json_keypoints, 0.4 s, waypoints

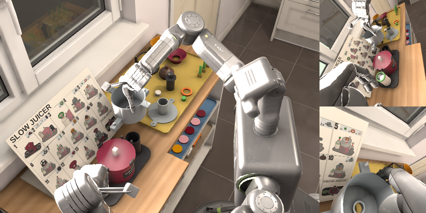R 495 -218 1011, -1 0 -100, 45 -89 0, 96, tips 15 -25 117, 22 118 117, 4 117 120, -13 113 118, -28 108 100. L 462 261 1153, 0 0 -100, -20 98 0, 30, tips 15 -25 124, 24 -69 125, 6 -69 125, -10 -40 66, -21 -39 60. Base. Camera 261 667 1957, 8 -67 -74, -99 -13 0
{"right": {"points": [495.5, -217.5, 1130.8, 468.5, -166.2, 1010.8, 521.3, -269.5, 1010.8], "thumb": [15.4, -24.7, 116.7], "index": [21.6, 118.1, 116.6], "middle": [3.8, 117.0, 119.8], "ring": [-12.6, 113.1, 117.7], "little": [-28.3, 108.4, 99.6]}, "left": {"points": [462.1, 261.1, 1272.8, 456.9, 284.9, 1152.7, 466.7, 236.3, 1152.9], "thumb": [15.0, -24.7, 124.1], "index": [23.8, -69.3, 125.4], "middle": [6.1, -69.3, 125.0], "ring": [-10.0, -40.1, 66.3], "little": [-21.5, -39.5, 59.6]}, "base": [0.0, 0.0, 0.000]}

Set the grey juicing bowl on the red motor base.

{"right": {"points": [501.7, -118.6, 1159.3, 475.2, -67.2, 1039.3, 526.9, -170.8, 1039.3], "thumb": [11.4, -11.7, 120.7], "index": [19.6, 99.1, 123.6], "middle": [4.8, 101.0, 123.8], "ring": [-10.7, 104.0, 121.1], "little": [-28.3, 108.5, 99.8]}, "left": {"points": [461.9, 262.1, 1272.7, 456.6, 286.0, 1152.7, 466.5, 237.2, 1152.8], "thumb": [15.1, -24.8, 124.3], "index": [23.8, -69.4, 125.4], "middle": [6.8, -69.8, 125.1], "ring": [-10.0, -40.1, 66.8], "little": [-21.0, -39.7, 59.8]}, "base": [0.1, 0.0, 0.000]}
